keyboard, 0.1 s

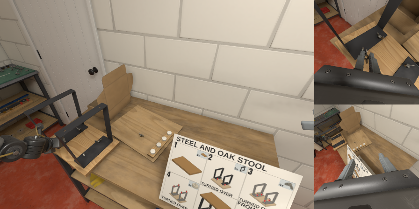R 391 257 280, -47 57 67, 82 0 57, 70. L -512 639 528, -10 68 73, 99 -1 14, 14. Base. Camera 728, 0 60 80, 100 0 0

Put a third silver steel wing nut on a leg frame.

L> a3 f2 s1 q2 x14
